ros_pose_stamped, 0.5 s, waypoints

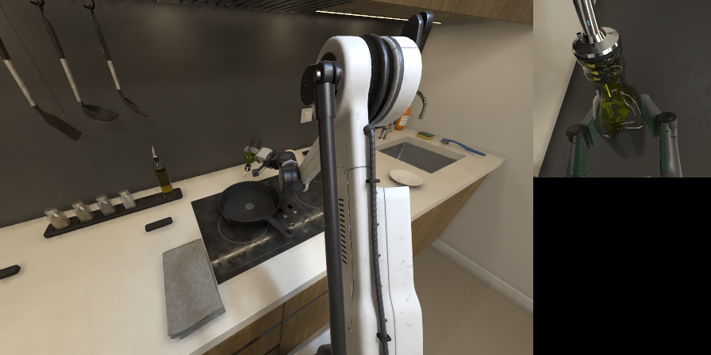R 823 -149 1071, 95 23 -19, 5 52 86, 43. Base. Head -27 34. Camera 59 159 1491, 73 -38 -56, -46 -89 0
pose: {position: {x: 0.8234, y: -0.1492, z: 1.0708}, orientation: {x: 0.309, y: 0.708, z: 0.383, w: 0.506}}
gripper: {position: 0.0433}
base: {forward: 0.0000, left: 0.0000, turn_left: 0.000}
head: {pan: -0.479, tilt: 0.599}

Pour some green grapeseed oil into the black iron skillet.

pose: {position: {x: 0.8185, y: -0.1099, z: 1.0829}, orientation: {x: 0.141, y: 0.732, z: 0.274, w: 0.608}}
gripper: {position: 0.0342}
head: {pan: -0.476, tilt: 0.598}
